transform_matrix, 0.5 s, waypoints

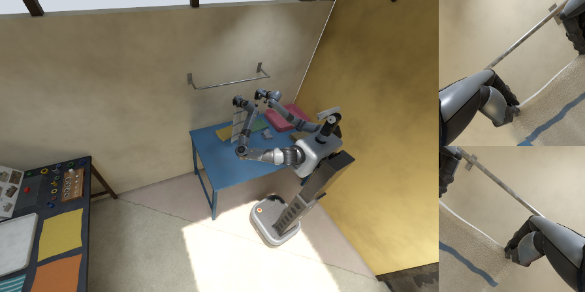R 731 -34 493, 49 4 -87, 86 9 50, 0, tips 15 36 123, 23 43 122, 6 49 125, -13 47 121. L 729 164 494, 50 -7 -86, -86 10 -50, 0, tips 17 -28 122, 23 -42 121, 6 -40 120, -13 -48 121. Base. Camera -315 1000 1469, 55 -36 -75, -51 -86 5
right matrix: -0.097 0.864 0.494 0.731 0.995 0.088 0.043 -0.034 -0.006 0.496 -0.868 0.493; gripper: 0.000; thumb: 0.015 0.036 0.123; index: 0.023 0.043 0.122; middle: 0.006 0.049 0.125; ring: -0.013 0.047 0.121
left matrix: -0.117 -0.859 0.498 0.729 -0.993 0.098 -0.065 0.164 0.008 -0.502 -0.865 0.494; gripper: 0.000; thumb: 0.017 -0.028 0.122; index: 0.023 -0.042 0.121; middle: 0.006 -0.040 0.120; ring: -0.013 -0.048 0.121
base: 0.000 0.000 0.000

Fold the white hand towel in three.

right matrix: -0.098 0.862 0.497 0.730 0.995 0.087 0.044 -0.034 -0.005 0.499 -0.866 0.494; thumb: 0.023 0.076 0.102; index: 0.021 0.024 0.112; middle: 0.006 0.035 0.118; ring: -0.012 0.047 0.121
left matrix: -0.117 -0.857 0.501 0.727 -0.993 0.098 -0.065 0.164 0.007 -0.505 -0.863 0.496; thumb: 0.021 -0.061 0.107; index: 0.022 -0.026 0.112; middle: 0.006 -0.037 0.119
base: 0.000 0.000 0.001
